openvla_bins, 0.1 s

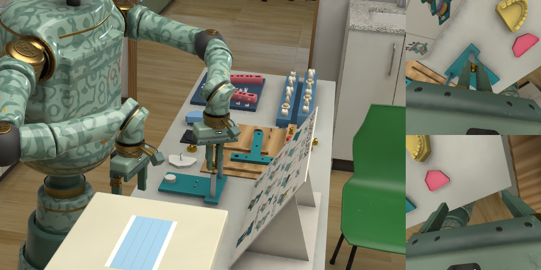R -175 148 1630, -5 90 44, -39 39 -83, 110. L 28 79 1794, -4 90 43, -95 10 -29, 12. Base. Camera 974, 4 -90 -44

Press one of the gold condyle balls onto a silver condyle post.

128 128 128 128 128 128 255 128 128 128 128 128 128 1 128 128 128
